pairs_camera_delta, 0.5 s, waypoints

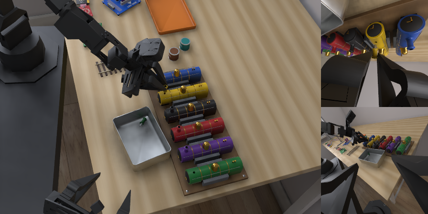R -93 153 698, 41 -48 78, 87 46 -18, 66. L 8 -55 943, 71 45 54, 21 -87 44, 10. Camera 836, 5 -55 -83

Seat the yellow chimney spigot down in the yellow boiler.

R: position x=+0 y=+0 z=+0 rotation rx=-0.1 ry=+0.0 rz=+0.0 | L: position x=-2 y=+7 z=+12 rotation rx=-0.5 ry=-0.4 rz=-0.3 grip=-5
